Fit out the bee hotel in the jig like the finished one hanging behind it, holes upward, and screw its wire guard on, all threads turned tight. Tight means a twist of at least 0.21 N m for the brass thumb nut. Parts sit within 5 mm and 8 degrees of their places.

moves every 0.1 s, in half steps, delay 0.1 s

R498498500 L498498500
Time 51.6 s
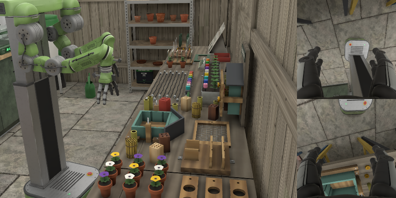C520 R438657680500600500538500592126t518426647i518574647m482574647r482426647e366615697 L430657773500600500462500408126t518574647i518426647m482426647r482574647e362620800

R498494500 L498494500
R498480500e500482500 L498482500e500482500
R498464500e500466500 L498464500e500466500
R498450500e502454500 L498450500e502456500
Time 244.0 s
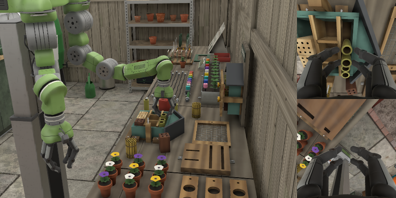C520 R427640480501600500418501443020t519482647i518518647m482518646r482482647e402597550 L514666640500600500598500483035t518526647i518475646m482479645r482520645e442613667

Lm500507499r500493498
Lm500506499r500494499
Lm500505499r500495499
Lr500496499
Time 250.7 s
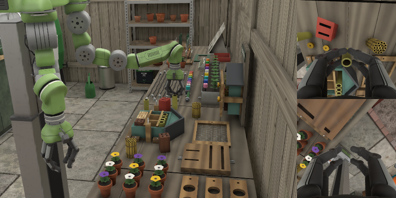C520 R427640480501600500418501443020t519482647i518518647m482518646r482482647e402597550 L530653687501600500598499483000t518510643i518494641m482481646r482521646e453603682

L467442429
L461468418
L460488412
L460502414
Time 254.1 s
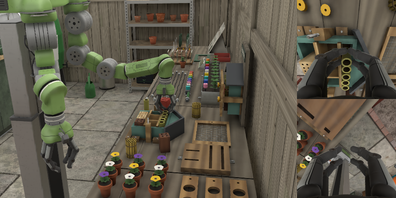C520 R427640480501600500418501443020t519482647i518518647m482518646r482482647e402597550 L516669656501600498598499483000t518510643i518494641m482481646r482521646e441615672

L498500502
hold
L496500503
hold
L498498502t500505501i500494502m500509497r500490497
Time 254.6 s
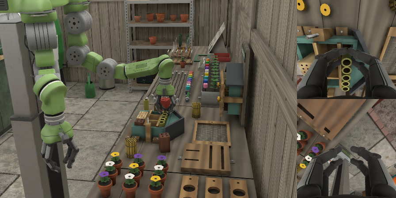C520 R427640480501600500418501443020t519482647i518518647m482518646r482482647e402597550 L516669656501600498598499483000t518510643i518494641m482481646r482521646e441615672

Lt500513503i500485505m500499500r500501500
Lt500518504i500479505m500491501r500507501
Li500483503m500490500r500509500
Lt500507501r500507501
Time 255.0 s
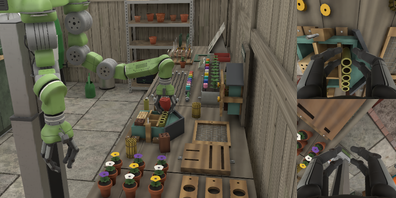C520 R427640480501600500418501443020t519482647i518518647m482518646r482482647e402597550 L516669656501600498598499483037t518528647i518475646m482473646r482527646e441615672

Li500493501m500497500
Lr500501500
Li500499500
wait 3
L498486502
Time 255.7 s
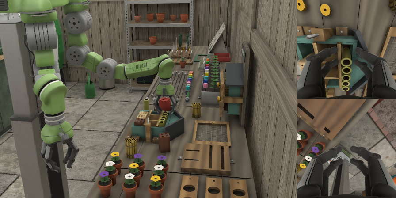C520 R427640480501600500418501443020t519482647i518518647m482518646r482482647e402597550 L516669656501600498598499483042t518529647i518471647m482471646r482529646e441615672

L499470504500496500500
L498448513500482500500
L497432525500466500500
L498434551500454502500
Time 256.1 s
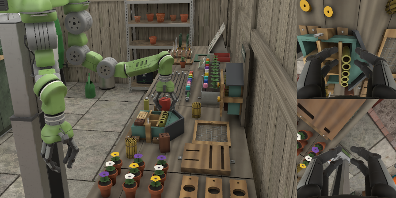C520 R427640480501600501418501443020t519482647i518518647m482518646r482482647e402597550 L516659658501600498600499495042t518529647i518471647m482471646r482529646e441611673

L499446578500446502500
L499466596500442502500
L498482602500442502500
L498494604502444502500
